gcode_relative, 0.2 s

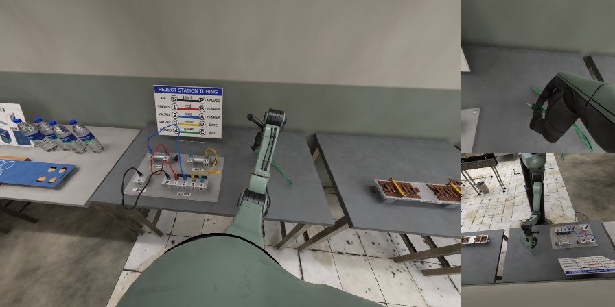R 633 -297 130, -4 42 -91, 59 -72 -36, 0, tips 23 42 128, 25 66 131, 8 54 75, -13 52 67. Base. Head -15 48. Camera 107 -20 737, 65 -17 -74, -26 -97 0

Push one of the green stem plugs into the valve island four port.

G91 G1 X-15.1 Y-1.1 Z12.2 A-2.7 B-3.7 C15.1 S0.0
